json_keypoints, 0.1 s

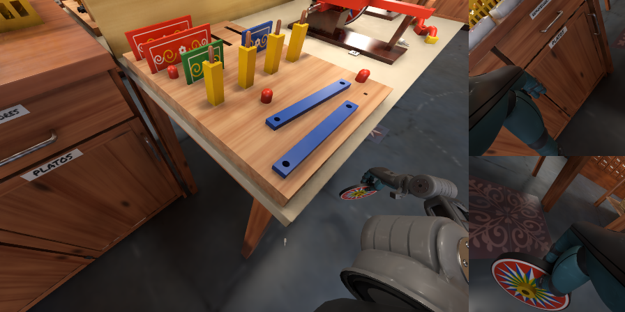R 22 -658 420, 0 0 -100, 75 -66 0, 6, tips 16 34 125, 21 54 126, 4 54 126, -12 53 122. L 420 400 820, 0 0 -100, -88 47 0, 96, tips 15 12 123, 21 -106 124, 4 -106 125, -13 -107 122. Base. Head -48 55. Camera 209 -54 1082, 39 -43 -81, -74 -67 0
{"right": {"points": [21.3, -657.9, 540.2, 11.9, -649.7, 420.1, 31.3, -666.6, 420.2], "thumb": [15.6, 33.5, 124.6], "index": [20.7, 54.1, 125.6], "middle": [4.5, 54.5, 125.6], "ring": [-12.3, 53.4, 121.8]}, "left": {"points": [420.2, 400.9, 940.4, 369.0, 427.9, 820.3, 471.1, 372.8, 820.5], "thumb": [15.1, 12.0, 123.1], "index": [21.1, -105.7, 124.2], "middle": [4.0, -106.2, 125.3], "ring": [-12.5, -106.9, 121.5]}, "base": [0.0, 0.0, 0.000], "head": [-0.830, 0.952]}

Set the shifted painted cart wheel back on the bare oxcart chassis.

{"right": {"points": [14.5, -664.3, 560.8, 7.1, -657.6, 440.8, 22.3, -670.6, 440.8], "thumb": [20.3, 71.4, 105.7], "index": [18.9, 23.6, 107.8], "middle": [4.7, 48.9, 122.8], "ring": [-11.8, 50.0, 120.4]}, "left": {"points": [420.5, 401.5, 940.9, 369.4, 428.6, 820.8, 471.5, 373.5, 821.0]}, "base": [-0.1, 0.0, 0.000]}
